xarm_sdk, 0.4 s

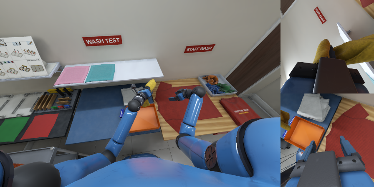R 547 -342 1117, 49 34 -80, 58 -81 0, 82. L 567 -141 1261, 78 -62 -6, 42 59 -69, 8. Base. Head -6 52. Camera 105 -8 1761, 61 -7 -79, -11 -99 0
right.set_servo_cartesian([546.8, -341.8, 1117.4, 179.8, -36.6, 35.6])
right.set_gripper_position(744)
left.set_servo_cartesian([567.1, -140.8, 1260.7, -94.9, 46.5, -132.3])
left.set_gripper_position(72)
base.move(0.0, 0.0, 0.0)
head.move(-6.1, 51.9)

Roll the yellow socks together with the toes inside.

right.set_servo_cartesian([551.7, -333.8, 1104.4, 179.9, -36.0, 39.3])
right.set_gripper_position(771)
left.set_servo_cartesian([567.2, -141.0, 1260.6, -99.1, 68.9, -137.4])
left.set_gripper_position(1)
base.move(0.2, 0.0, 0.0)
head.move(-6.0, 52.0)
